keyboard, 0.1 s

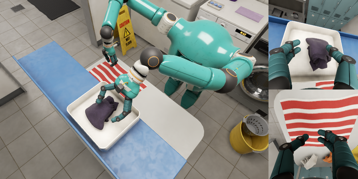R -137 836 766, 0 100 0, 71 0 -70, 24, tips 0 -21 145, 12 20 147, -12 20 147. L -81 540 272, -61 67 -42, -70 -21 68, 71, tips 0 44 146, 12 -43 147, -12 -43 146. Base. Camera 1809, 2 83 55, 100 -2 0

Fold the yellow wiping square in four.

L> d5 r10 w4 k1 l1
